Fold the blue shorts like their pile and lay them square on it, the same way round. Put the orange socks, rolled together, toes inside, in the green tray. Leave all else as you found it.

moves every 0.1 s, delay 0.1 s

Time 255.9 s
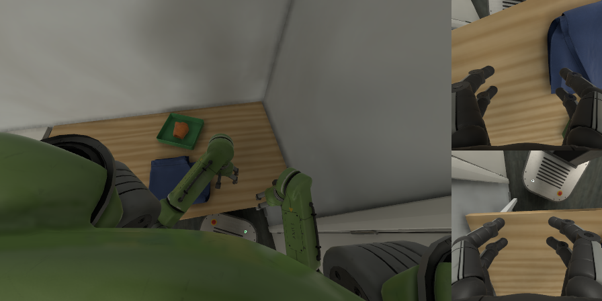C561 R546666283500600500401500485066t519459647i518541647m482541647r482459646e551622209 L494663309499600500401499516100t518558647i518442647m482442647r482558646e446612251

hold
hold
hold
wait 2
L499500501
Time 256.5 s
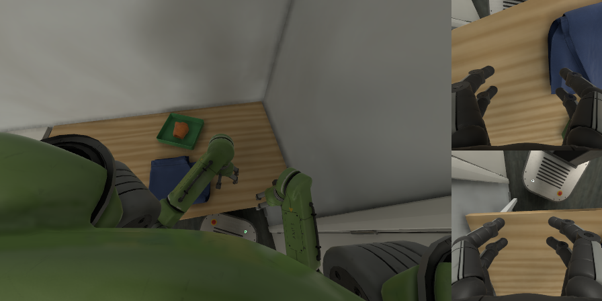C561 R546666283500600500401500485066t519459647i518541647m482541647r482459646e551622209 L494663309499600500401499515100t518558647i518442647m482442647r482558646e446612251

hold
hold
L500500499
hold
hold
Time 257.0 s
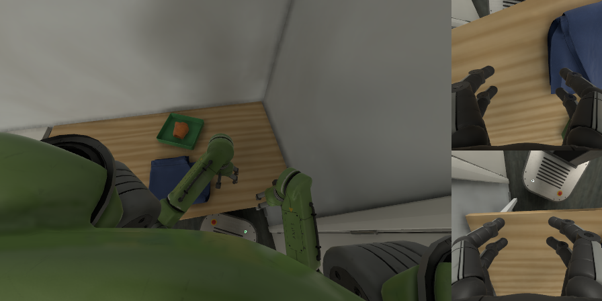C561 R546666283500600500401500485066t519459647i518541647m482541647r482459646e551622209 L494663309499600500401499515100t518558647i518442647m482442647r482558646e446612251

L500500500
hold
hold
hold
